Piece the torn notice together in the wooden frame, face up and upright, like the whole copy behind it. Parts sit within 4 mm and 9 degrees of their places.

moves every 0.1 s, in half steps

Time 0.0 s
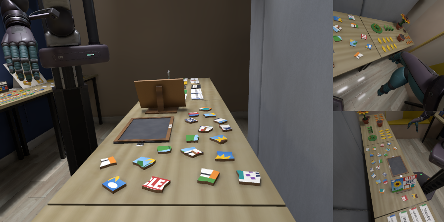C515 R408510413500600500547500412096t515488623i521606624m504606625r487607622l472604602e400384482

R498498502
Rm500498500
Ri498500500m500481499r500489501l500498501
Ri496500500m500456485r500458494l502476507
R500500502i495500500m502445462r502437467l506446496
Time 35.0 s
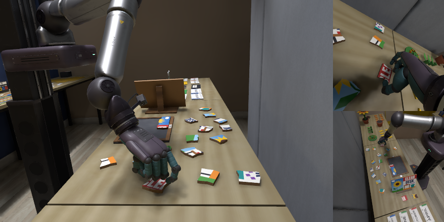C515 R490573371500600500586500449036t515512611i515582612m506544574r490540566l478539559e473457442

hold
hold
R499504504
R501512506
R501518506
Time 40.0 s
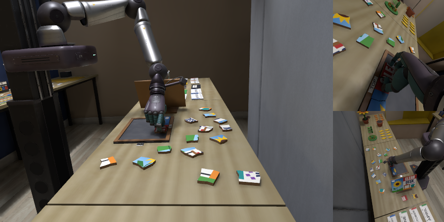C515 R491574456500600500487500401025t516520607i517573608m506545562r490543556l478542551e468453533

Rt500502500i500498500
Rt500499500i500501500
Rt498497500i499503500
hold
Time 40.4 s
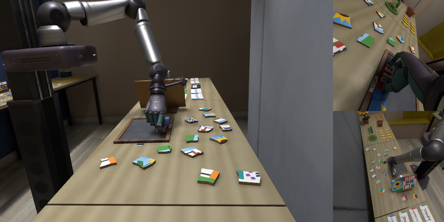C515 R491574457500600500487500401026t516519607i516574608m506545562r490543556l478542551e468453533

Rt500498500m500499504r500498504l501498502
Ri500501500m500498507l501497503
Rm500499508r500498507l500498505
Rm500500507
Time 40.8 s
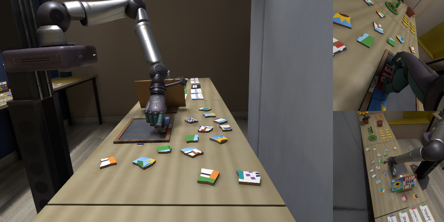C515 R491574457500600500487500401028t516517607i516576608m506543569r490541560l479539554e468453533

Rm500500505l501500503
Rr500500502l501500502
Rr500500502
Rm500500501r500500502l500500502
R498492500
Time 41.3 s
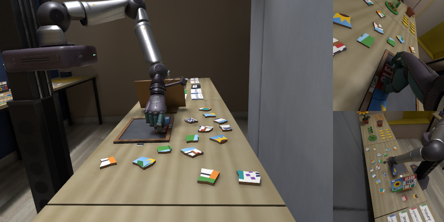C515 R491574457500600500487500401028t516517607i516576608m506543574r490541565l479539558e468453533

R500480502r500500501
R501464513500496500500t499494506i499507507
R506454530500490500500
R511438554500480500500
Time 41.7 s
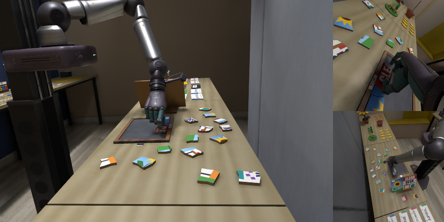C515 R492569459500600500489500401036t515512611i515582614m506543574r490541566l479539559e466449535

R514416575500472500500t500498503
R515396591500464500500
R515388601500458500500
R513390607500454500500
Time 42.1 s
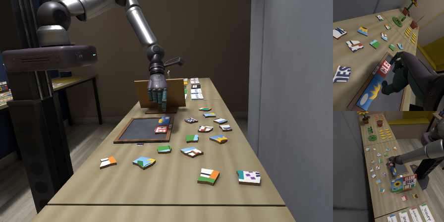C515 R495554473500600500508500400038t515510614i515584615m506543574r490541566l479539559e452434544

R512396613500450500500
R513404619500446500500
R512412625500444500500
R510424631500442500500
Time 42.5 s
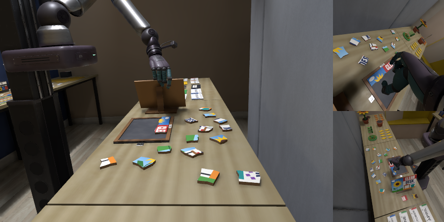C515 R497537493500600500538500408038t515510614i515584615m506543574r490541566l479539559e433420549

R509436637500442500500
R508454641500442500500
R507470639500444500500
R505492634500446500500
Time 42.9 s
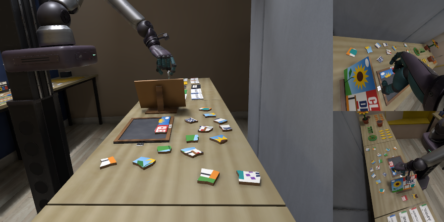C515 R499528517500600499567500426038t515510614i515584615m506543574r490541566l479539559e418413551

R503514626502450500500
R503536619502452500500
R500558613502454500500
R500580604500452500500
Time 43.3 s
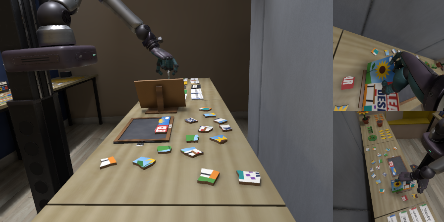C515 R500532538500600499586500448038t515510614i515584615m506543574r490541566l479539559e414416554

R499602596500452498500
R498616585502454498500
R494624572502458500500
R495620558502464500500
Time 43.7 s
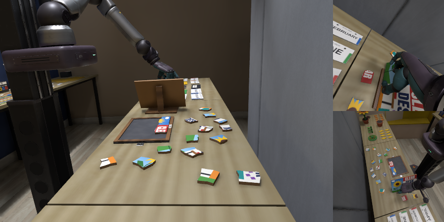C515 R500551554500600499596500473038t515510614i515584615m506543574r490541566l479539559e416431562

R495610542502470500500
R498592530502478498500
R496572520500484498500
R497548514
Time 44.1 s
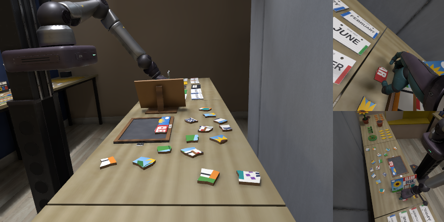C515 R499568561500600500599500488038t515510614i515584615m506543574r490541566l479539559e418446566

R497528505500494500500
R500512502
hold
hold
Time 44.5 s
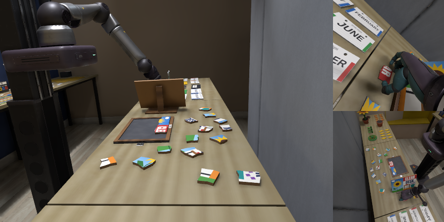C515 R499572562500600499600500491038t515510614i515584615m506543574r490541566l479539559e418450567

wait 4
R497504495
R495510493
R495518493502502498500
R495520497t500503496i501495493
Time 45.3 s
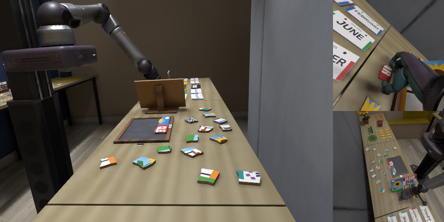C515 R499574561500600500600500491038t515510614i515584615m506543574r490541566l479539559e418452567

R497518497t501505493
R498514500500500500500i501495494
Rt500504496i500496499
Rt500505498i500496500
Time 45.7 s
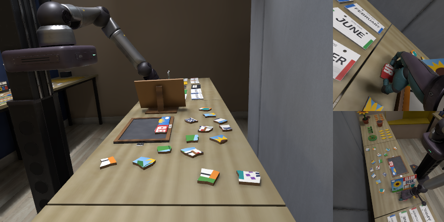C515 R499577561500600501600500490030t516516608i516577608m506543574r490541566l479539559e418455568

Rt500502500i500499500
Rt500502500i500497499m500500499
Rt500503500i501495499m500500497r500500498l500501498
Rt501505499i501494499r500500497l501500497
R500494498m500500497l501500497
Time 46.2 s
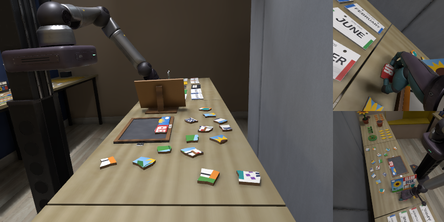C515 R499576561500600500600500490029t516516607i516577608m506543572r490541564l479539557e418454568

R504482499500498500500t500505499m500500497r500500497l500501498
R523468509500494500500
R550458523500486500500t500506498i501493498m500500497r500501497l500501498
R586462539500476500500
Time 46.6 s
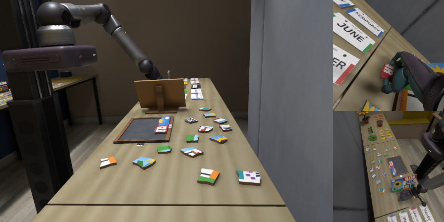C515 R502573563500600500600500493029t516516607i516577608m506543569r490541561l478540555e421450566

R616472548500466500500t500508498i501492497m500500497r500501497l500501498
R637486546500456500500
R647492538500448500500i501490497m500500497r500501498l500501498
R645494519502446500500
